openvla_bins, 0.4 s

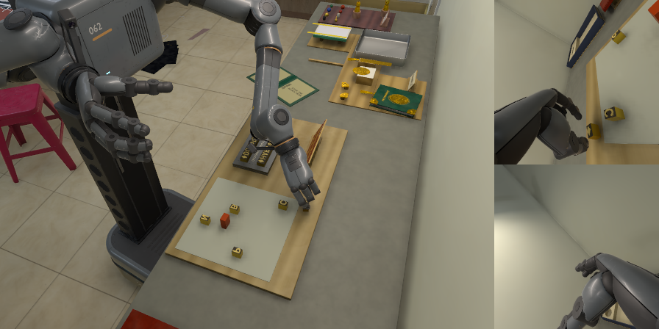R -133 -77 532, 99 13 -2, -11 70 -70, 96, tips 17 -13 122, 29 106 123, 6 107 125, -18 107 121. L 159 87 990, 47 65 60, -12 -63 77, 19, tips 17 -22 124, 26 -71 125, 6 -43 75, -13 -40 66. Camera 849, -5 -68 -73

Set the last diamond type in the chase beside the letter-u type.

128 128 128 128 128 128 255 128 128 128 128 128 128 128 128 128 128 128 128 130 138 139 130 129 127 49 128 128 128 128 128 128 128 128 128 128 128 128
